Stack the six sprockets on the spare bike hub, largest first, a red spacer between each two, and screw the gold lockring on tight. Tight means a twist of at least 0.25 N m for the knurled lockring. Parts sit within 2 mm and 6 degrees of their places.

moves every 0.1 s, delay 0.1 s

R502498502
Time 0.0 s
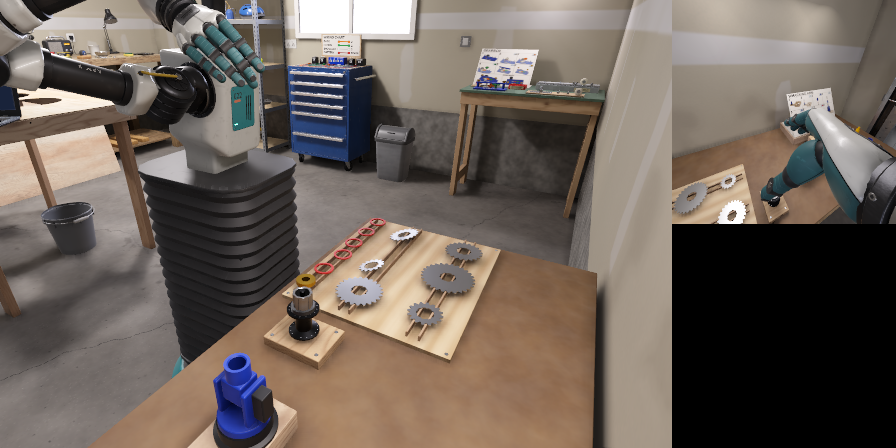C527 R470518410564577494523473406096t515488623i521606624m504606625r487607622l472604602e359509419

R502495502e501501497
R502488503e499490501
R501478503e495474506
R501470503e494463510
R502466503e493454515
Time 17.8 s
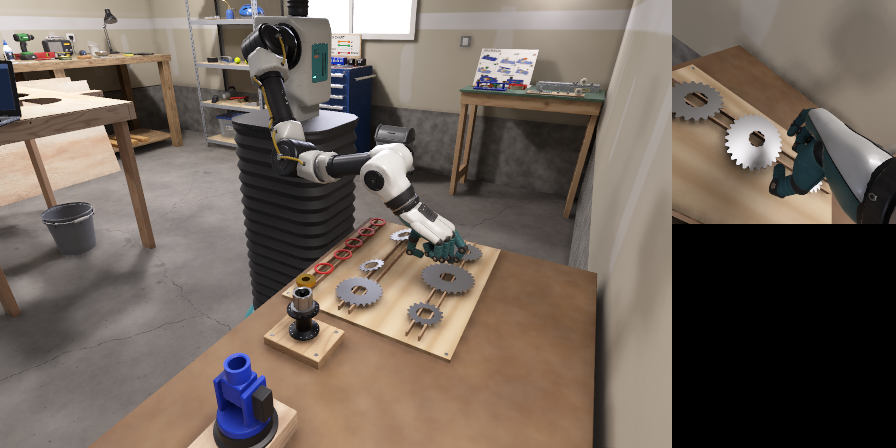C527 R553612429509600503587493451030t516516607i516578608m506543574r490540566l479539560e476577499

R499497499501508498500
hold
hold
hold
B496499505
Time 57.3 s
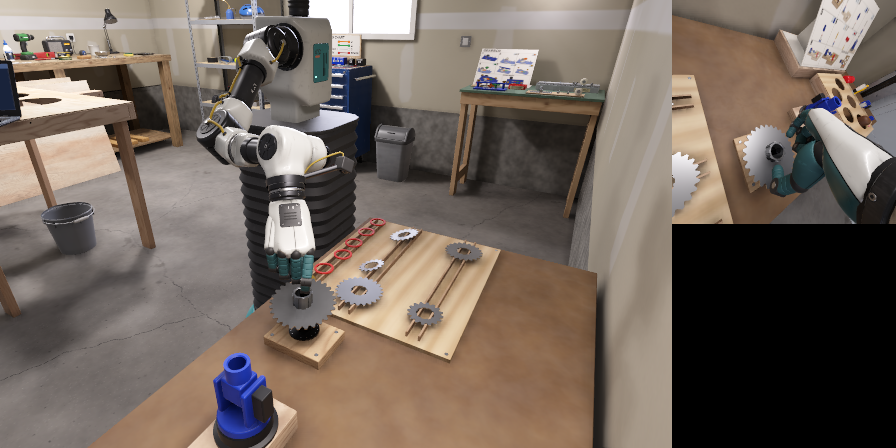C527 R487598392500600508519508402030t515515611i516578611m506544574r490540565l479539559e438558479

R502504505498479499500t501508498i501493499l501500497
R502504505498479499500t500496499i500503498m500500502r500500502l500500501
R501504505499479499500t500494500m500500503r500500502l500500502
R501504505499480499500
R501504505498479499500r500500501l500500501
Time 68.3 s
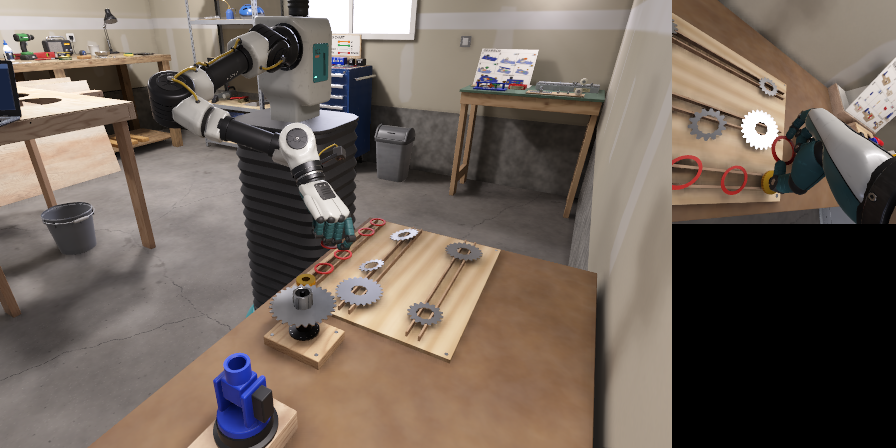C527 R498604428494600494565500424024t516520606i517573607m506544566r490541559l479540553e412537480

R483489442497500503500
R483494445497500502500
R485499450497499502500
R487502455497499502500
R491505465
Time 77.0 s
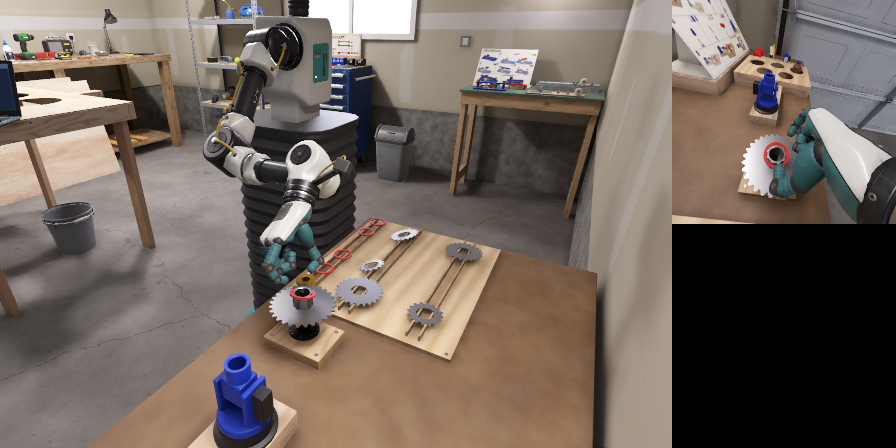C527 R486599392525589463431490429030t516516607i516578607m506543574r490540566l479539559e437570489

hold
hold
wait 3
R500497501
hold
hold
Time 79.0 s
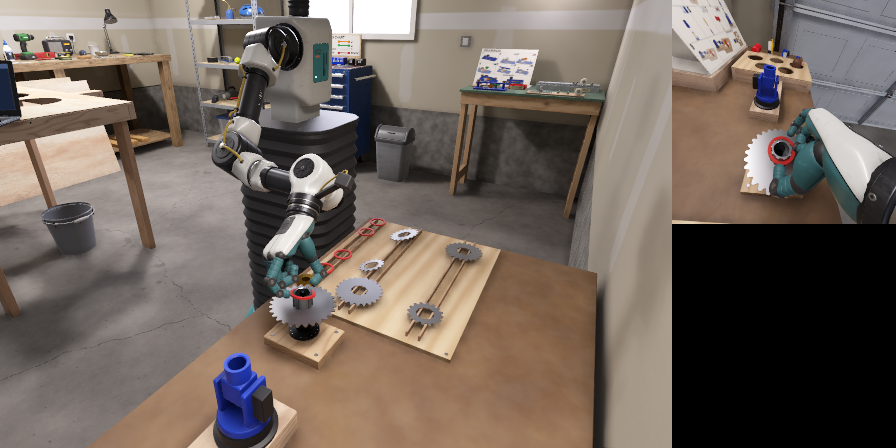C527 R487605391526589462429490430030t516516607i516578607m506543574r490540566l479539559e441573490

R501502500
R501501501
R501501501
hold
hold
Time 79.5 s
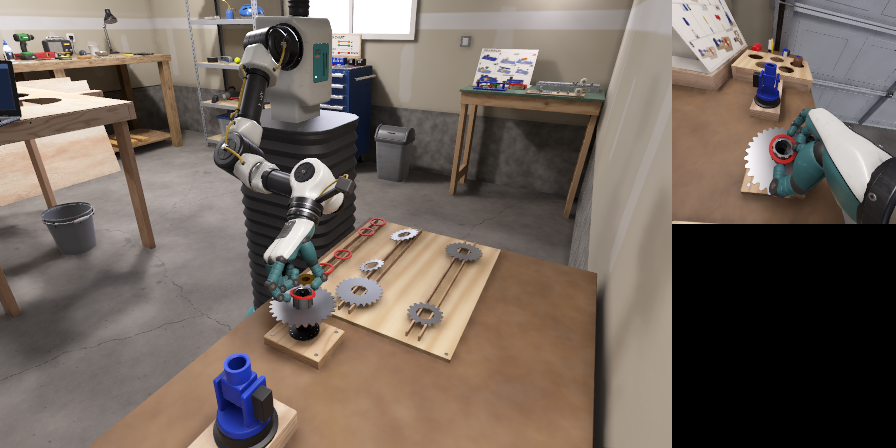C527 R487607391526589462429490430030t516516607i516578607m506543574r490540566l479539559e442573491

hold
Rt501505499i501495500
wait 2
R500498501t501504500i500501500
Rt499500500i500499500
Rt500502500i500496499m500500498r500501498l500501499
Rt500503499i501493498m500500497r500500497l500500497
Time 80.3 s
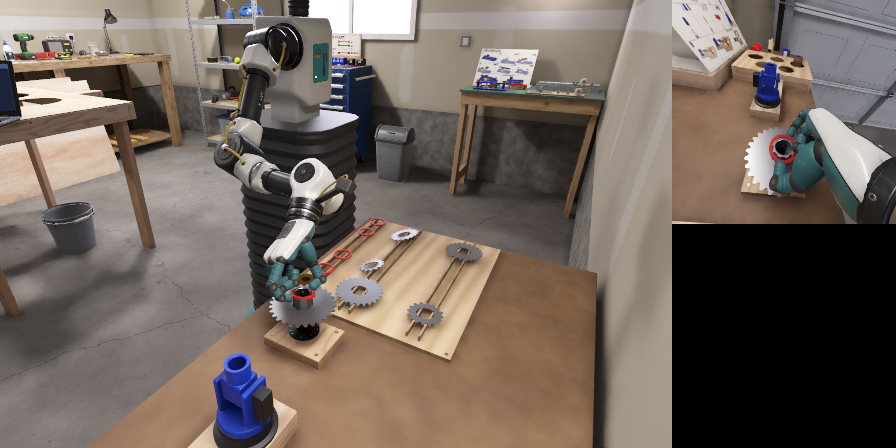C527 R487607391526589462429490430024t516520606i517576607m506543574r490540566l479539559e442574491

Rm500500497l501500497
Rt500505499i501494499m500500497r500500497l501500497
Rm500500497r500500497l501501497
Rm500500497
Rm500500497r500500497l500500498
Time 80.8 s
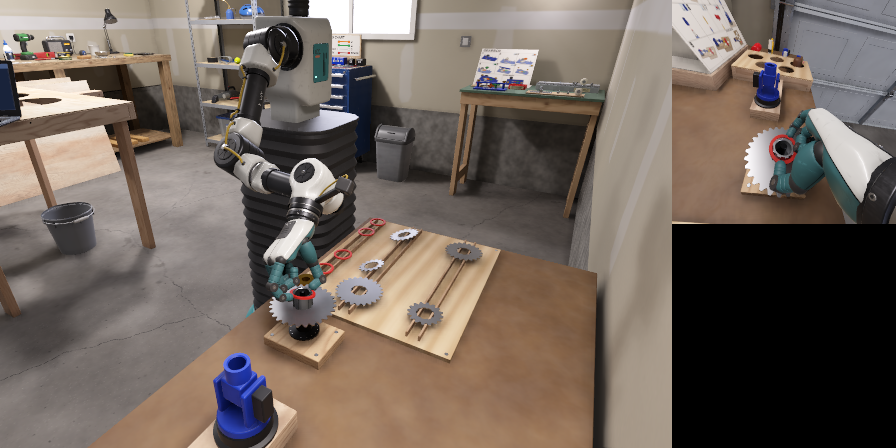C527 R487607391526589462429490430023t516520606i517574607m506544569r490540562l479539555e442573491

Rm500500497l500500498
hold
Rm500500497r500501498l500501498
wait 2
R500497501m500501499r499501499l500501499
R500495501
R500493501
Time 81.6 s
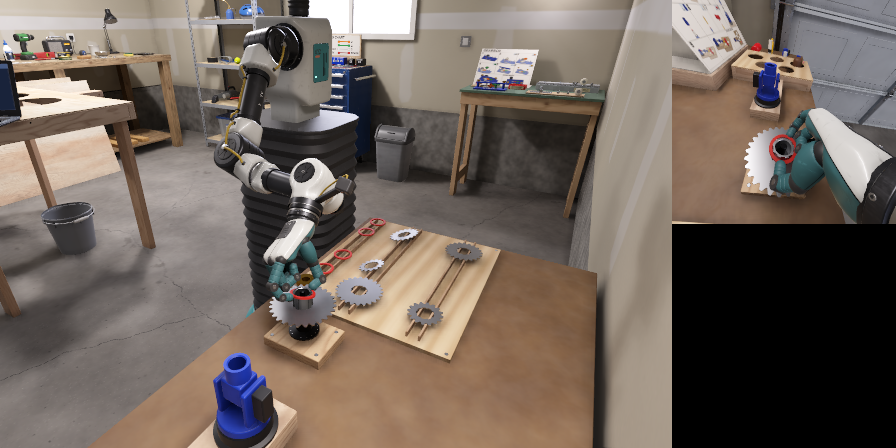C527 R487607391526589462429490430023t516520606i517574607m506544564r490541557l479541551e442573491

R500491501r500501499l500501500
R500489501
R500487501t501506498i500496499r500502499
R499486501t501506499
R500488501t501503500i500498500
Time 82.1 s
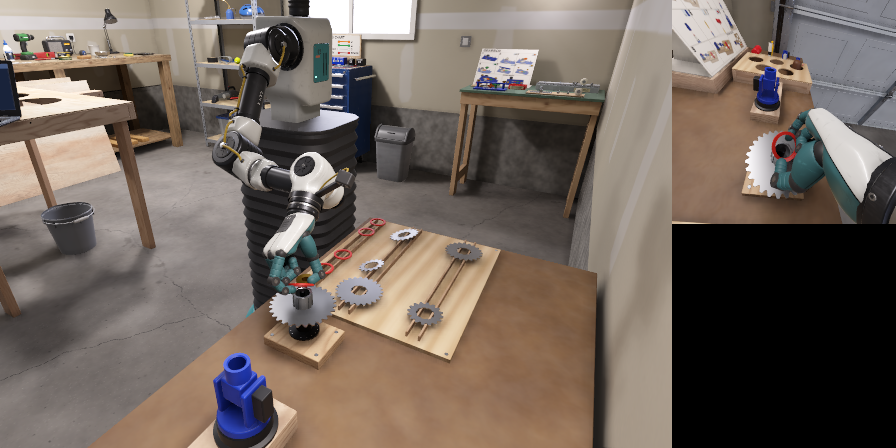C527 R487603391526589462429490430017t516524606i517568606m506545563r490542556l478542551e441572490

R500491501t500501501i500500501r500500501
Ri500501501m500500502r500499502l501499502
Rm500500503r500498503l501499503
Rm500499504l501499503
Rt500499500r500499502
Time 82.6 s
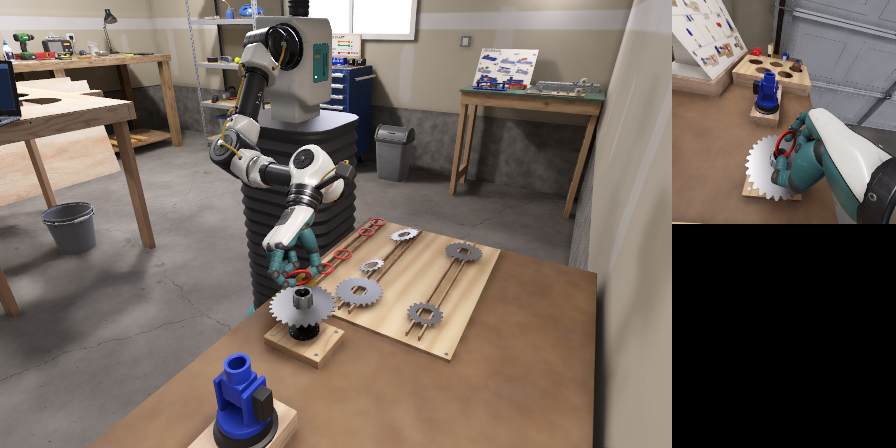C527 R487601391526589462429490430013t517527606i518567607m506545565r490542558l479541552e441571489

R503498504500498500500i499501501m500499503r500500502l500499502
R509498508500496500500t500498500m500500503r500500503l500499502
R516497513500494500500t500498501i499502501m500500506l500499502
R523497517500492500500t500498500i500502500m500500506r500500502l500500502
R522497517500492500500m500499503r500500502l500500502
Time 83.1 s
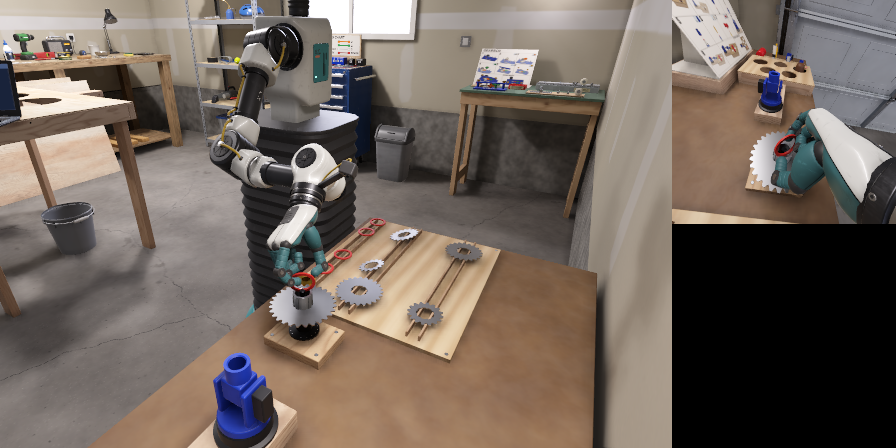C527 R490600393527589463432490427015t517526606i517568608m506543570r490541562l478540556e441572490

R514499511500494500500m500500502r500500502
R505499504r500500502l500500502
Rr500500502
hold
Rr500499501
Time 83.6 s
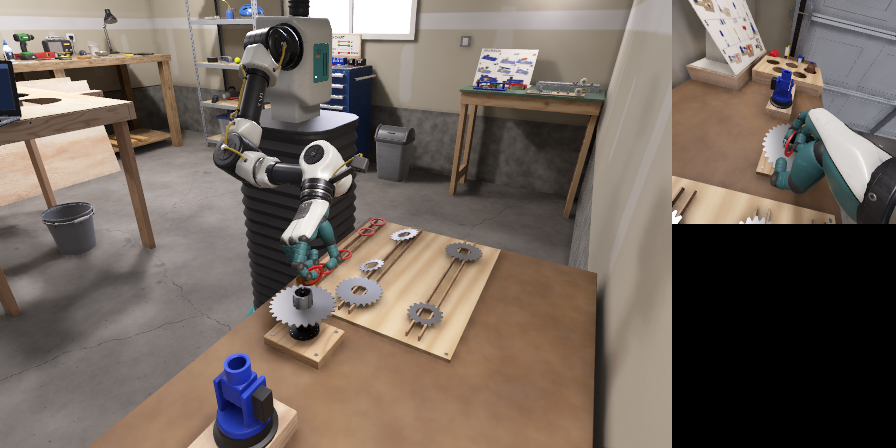C527 R496600397530589465438490422017t517524606i517570608m506543575r490541565l478540559e441574492

Rr500499501l501499501
R503498504500498500500
R508498507500494500500
R513498511500490500500
R518499515500487500500i499499500m500501500
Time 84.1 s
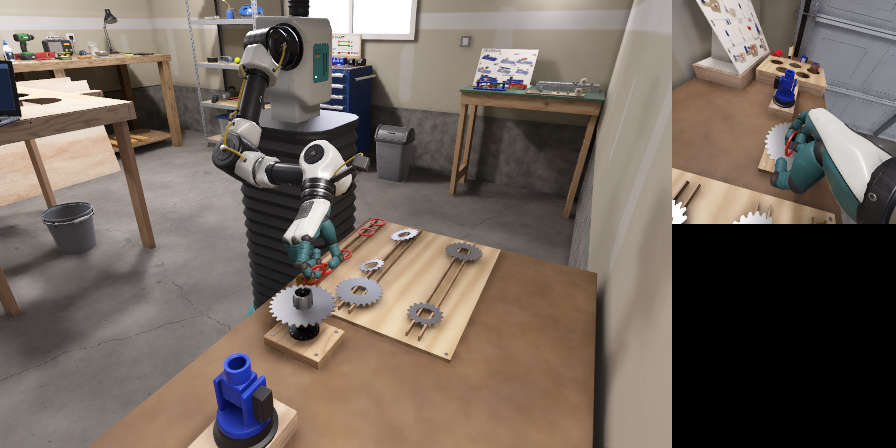C527 R498600399531589467442490419017t517524606i517570608m506543575r490540566l479539560e441574492

R521500518500485500500
R523502519500484500500m500500499
R525504520500484500500
R528509522500484500500
R530511523500485500500
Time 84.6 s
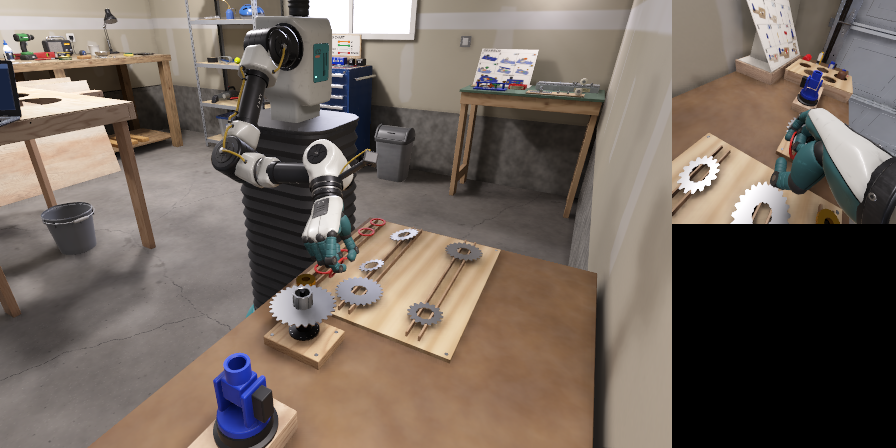C527 R509602407538589476464490407017t517524606i517569608m506544574r490540566l479539560e439576495

R530512523500485500500
R529513522501488502500
R527514520503492506500
R526516518504496510500i499500499
R525517517505499513500
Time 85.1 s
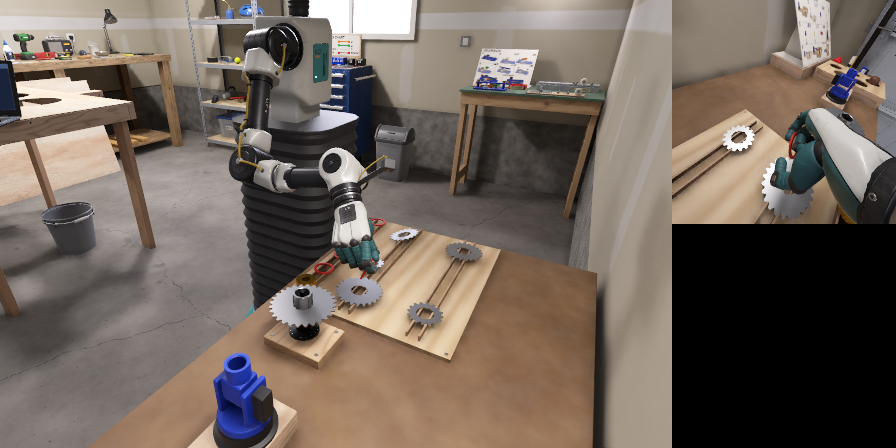C527 R522609417537592485483491402017t517524606i517569608m506544574r490540566l479539560e448583502

R525518517506500515500
R525518518506500515500i499501500m500500501
R523518517505500515500
R520520515505500515500
R516520511505500514500
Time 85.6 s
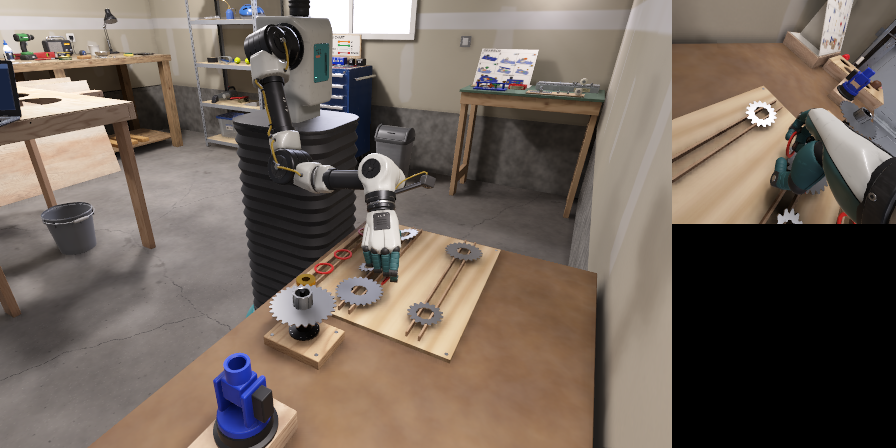C527 R533619425515599494485497401017t517524606i517570607m506543575r490540566l479539560e471586509

R511520508505500512500
R506517505503500508500
R502514503501500504500i500499500
R500509502
Rm500500499
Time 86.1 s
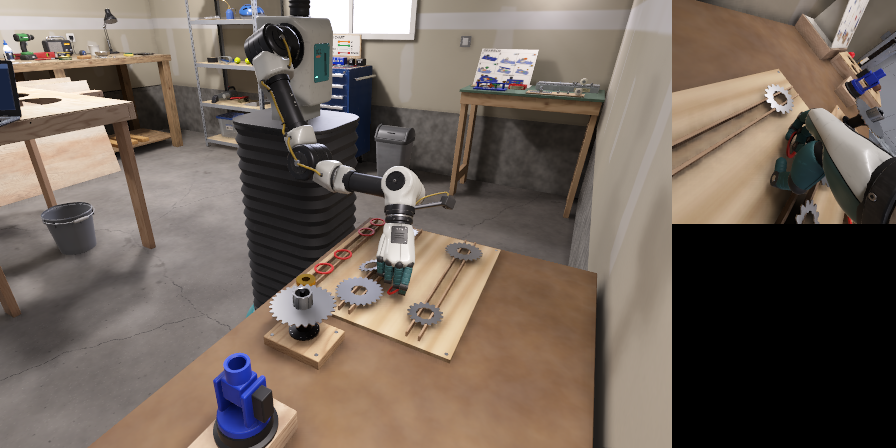C527 R537628428500600500485500401017t517524606i517570607m506543575r490540566l479539560e484583511

hold
Ri499500501
hold
hold
hold
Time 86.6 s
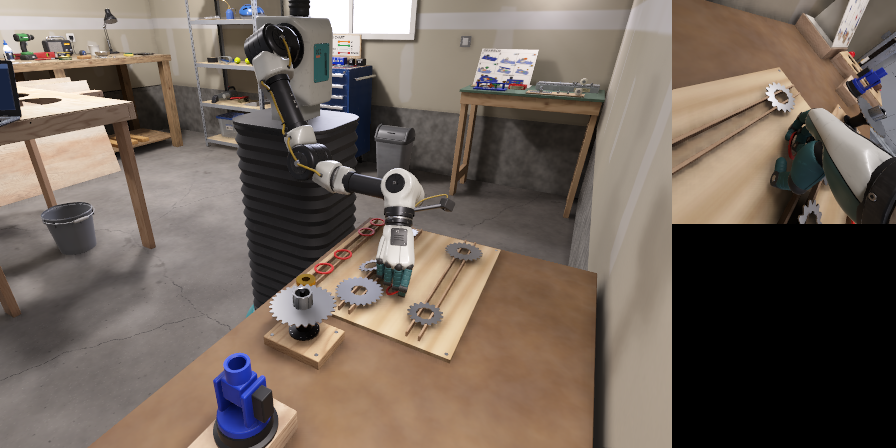C527 R537629428500600500485500401017t517524606i517570608m506543574r490540566l479539560e484583511

Rt500499500i500501499
Rt498491501i499509499
hold
Rt499493501
hold
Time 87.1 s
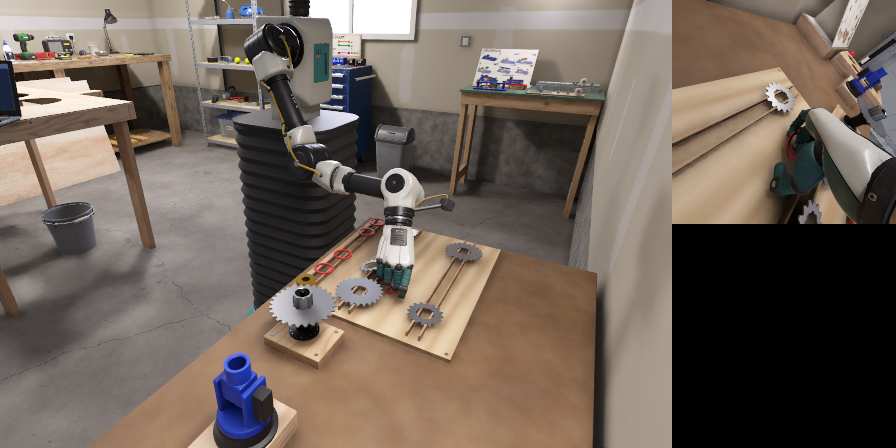C527 R537629428500600500485500401029t515517607i516577608m506543574r490540566l479539560e484583511

hold
hold
R500499501
hold
R500499500
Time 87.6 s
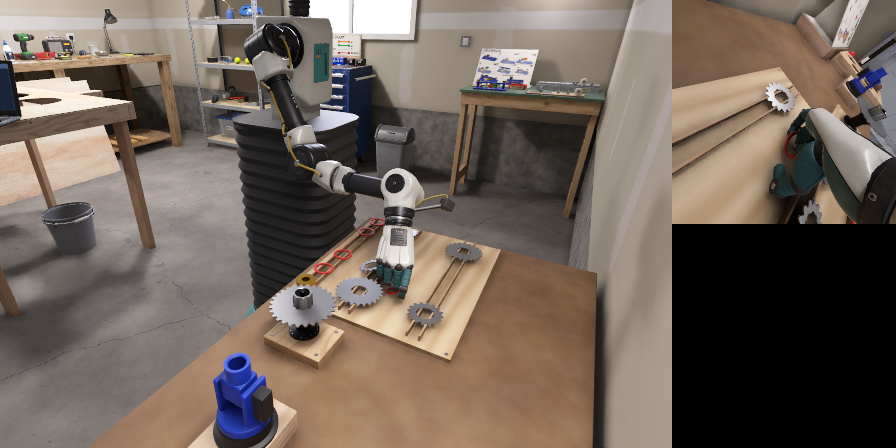C527 R537629428500600500485500401030t516516607i516579608m506543574r490540566l479539560e484583511

R501499499
R502498497
R503498495
R503497494
R503497494
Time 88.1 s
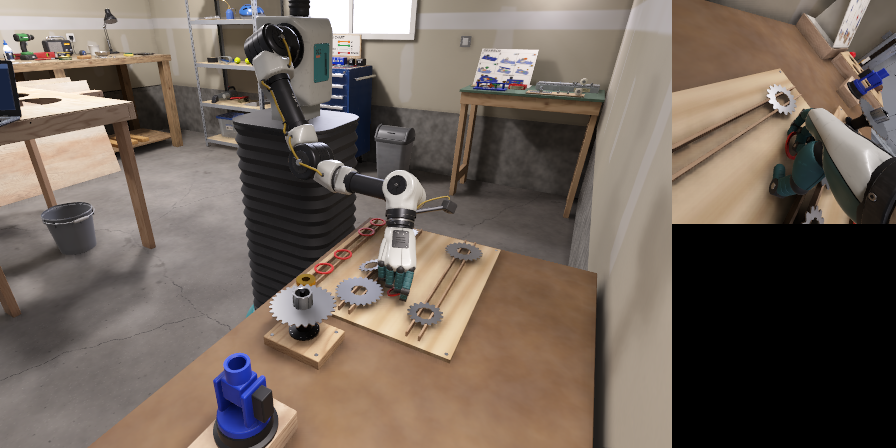C527 R538630426500600500485500401030t516516607i516579608m506543574r490540566l479539560e485582510

R502496495
R501494497
R499492499
R497490501
R496491502
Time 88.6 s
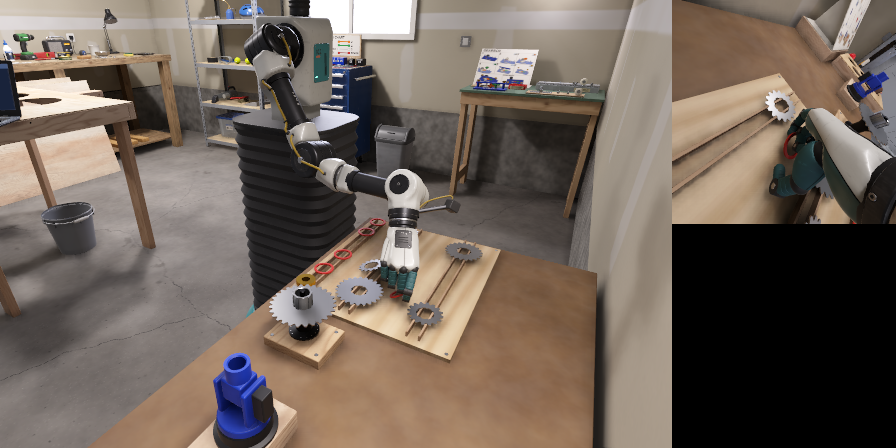C527 R538628424500600500485500401030t516516607i516579608m506543574r490540566l479539560e487580508

hold
hold
hold
R500498500t499497503i499503505
R501499499t499497504
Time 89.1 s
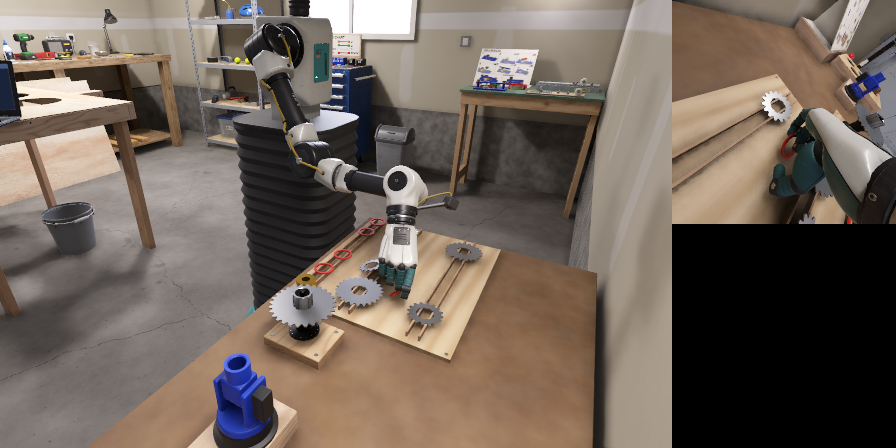C527 R537627424500600500485500401030t516516607i516579608m506543574r490540566l479539560e486581508

R501499498t500497504
R502499497
R503498495
R504497494
R503495496
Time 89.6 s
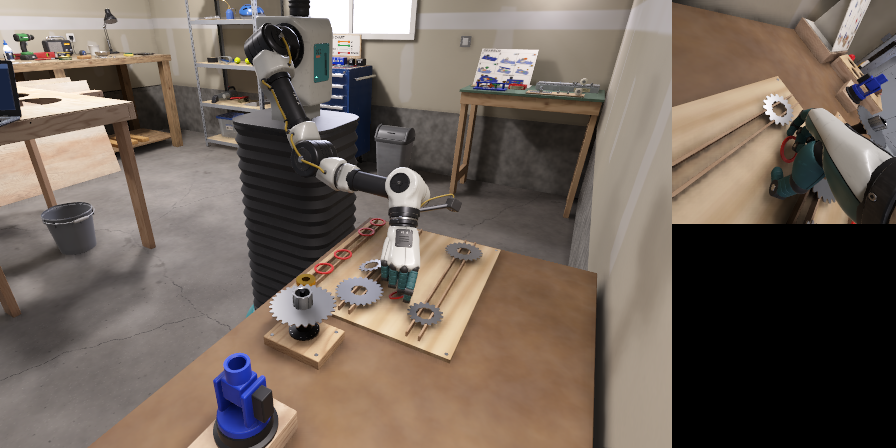C527 R538627422500600500485500401035t515512612i515582612m506543574r490540566l479539560e487579507

R501492498
R498490500
R496489501
R496492502
hold
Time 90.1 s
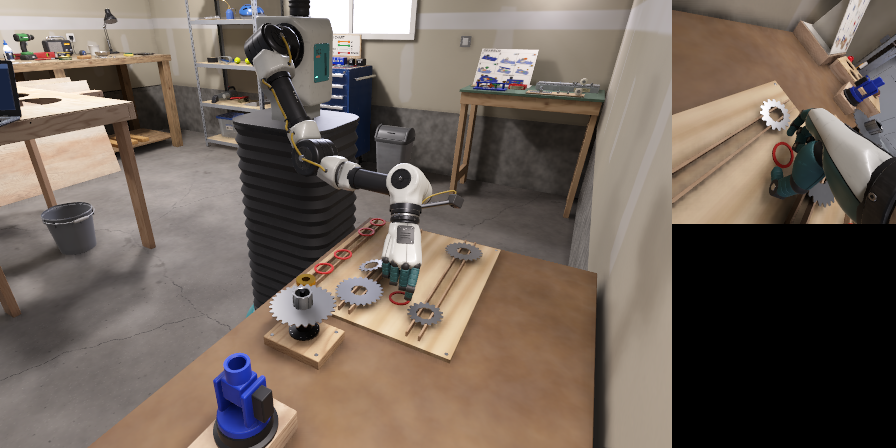C527 R538624421500600500485500401035t516512612i515582612m506543574r490540566l479539560e488578506

hold
hold
R496497500500497500500t499501500i500499500
R492496499500494500500t500504499i501495499m500500499r500500499l500500499
R490500499500493500500t500501500i501499500m500500501r500500499l500501500
R491504500500494500500t501504499i501496499m500500499l500500499
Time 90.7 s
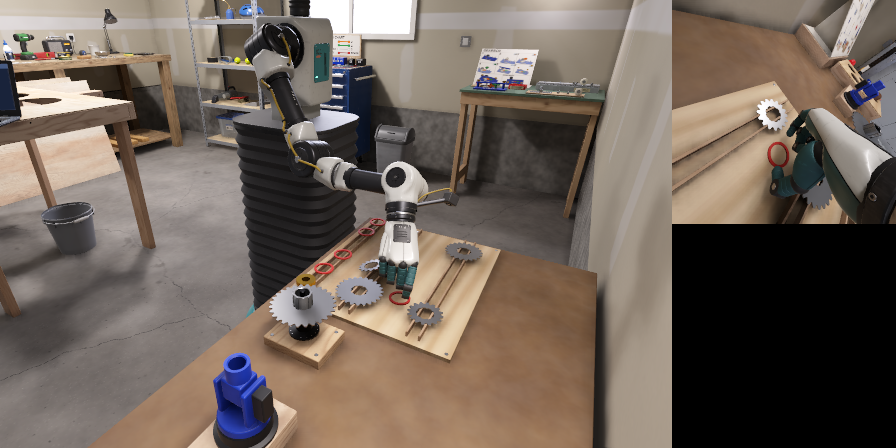C527 R536623420500600500491500400031t515515611i515579612m506544574r490540566l479539559e484580505

Rt500507499i500494499m500500497r500500497l501500497
R498501501t500508498i500492498l501500497
R500499501i501494498m500500497r500500497
Rt500494500i500506500m500500503r500500503l500500503
Rt500494497i499507497r500500502l500500502
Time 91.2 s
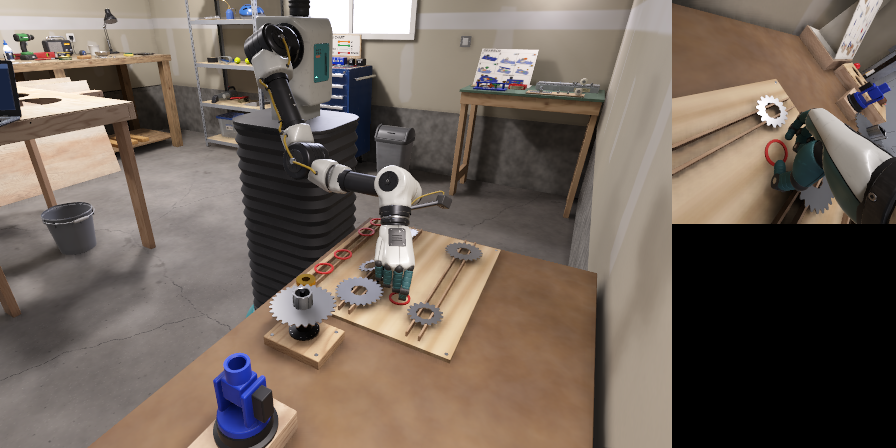C527 R535625420500600500494500400021t515522610i516571610m506544570r490540562l479539556e482580505

Rr500500502
R500502502r500500501l500500501
R500509502i500500499
R500514502
R499513501
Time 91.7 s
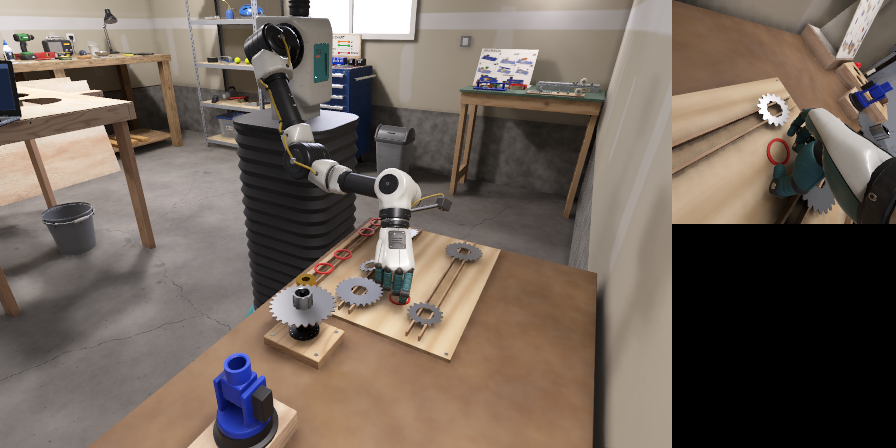C527 R535627420500600500494500400030t516516607i516578607m506544574r490540566l479539559e482580506

R499508501
hold
hold
Rt501504499i501495500
Rt501505499
hold
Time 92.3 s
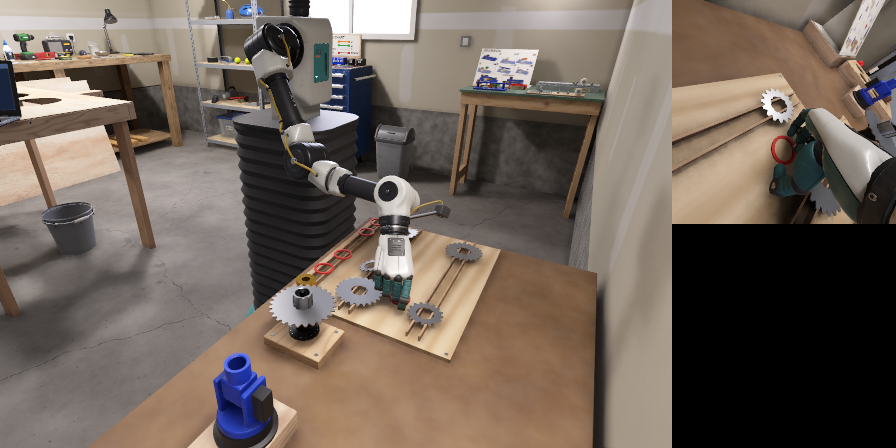C527 R535631420500600500494500400029t516516607i516577607m506544574r490540566l479539560e483581506

R500499501t500504500i500496500
Rt500500501i500499500
R500500501t500502500i500497500m500500498r500500498l500500498
Rm500500497r500500497
Rt501504499i501496499m500500497l501500497
Rm500500497r500500497
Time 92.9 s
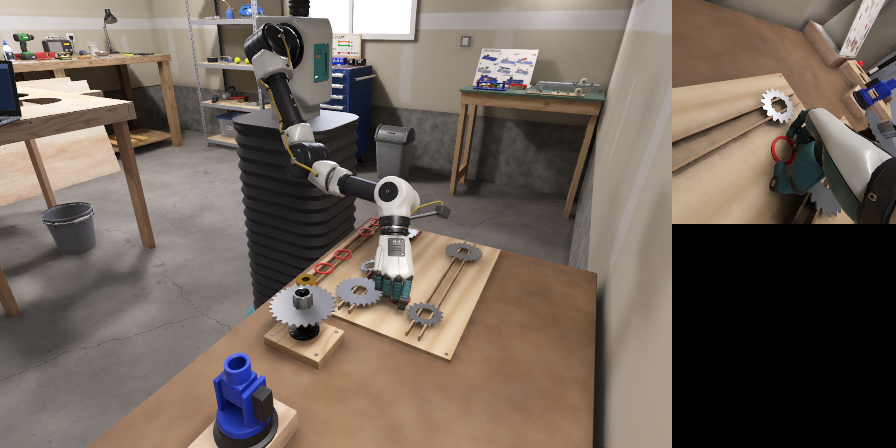C527 R535631420500600500494500400024t516519607i516574607m506544572r490540564l478539558e483580506

Rm500500497r500500497l501501498
Rm500500497l500501498
R500499502
Rm500500498r500501499l500501498
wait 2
R500497501r499501499
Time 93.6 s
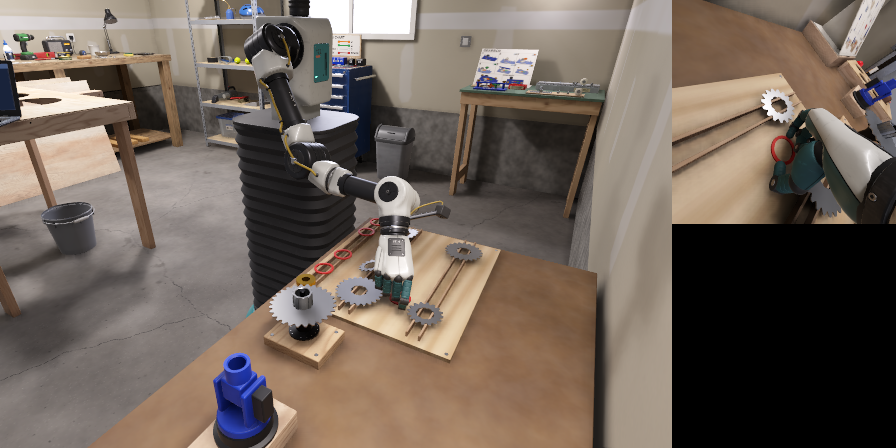C527 R535631420500600500494500400024t516519607i517574607m506544567r490541560l479541554e483581506

R499496501
R499493501
R499490501
R500487501t500505499i500495499m500501498r500501498l500500499
R500486502
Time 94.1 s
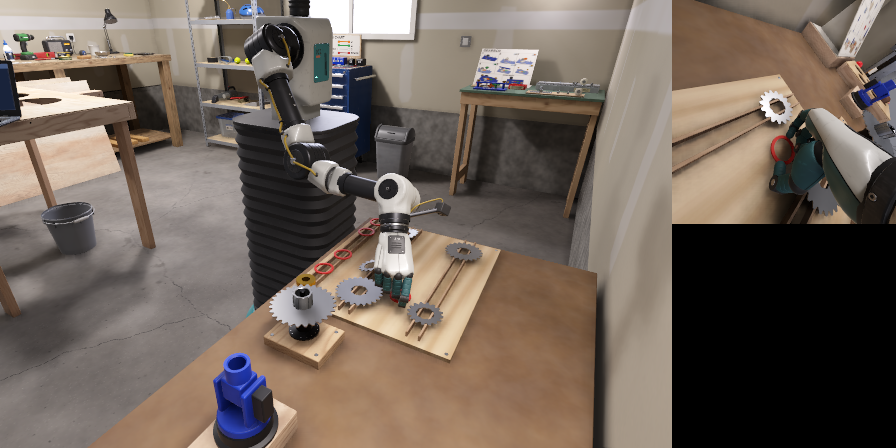C527 R534628420500600500494500400024t517520607i517574607m506544566r490541559l478541553e482581506

R500485501m500500497r500501498l500501498
R500486501
R500489501t501506498i501494499m500501498r500501498
hold
hold
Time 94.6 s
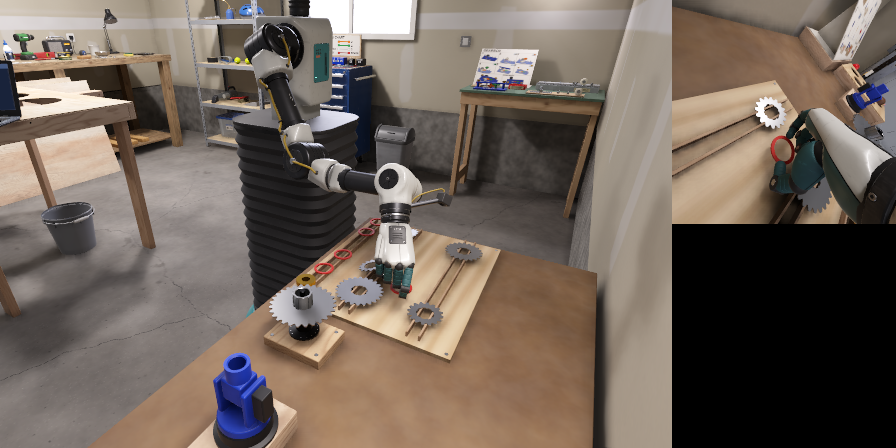C527 R535623420500600500494500400024t516520606i516574608m506545563r490543556l478542551e482580505

hold
R493490498498500499500t500504499i501495498
R486481494495500497500t500502500i501496499m500499502r500500501l501499501
R479474490490500495500m500499503r500499502l501499502
R476473489487501494500i500497499m500499503r500499503
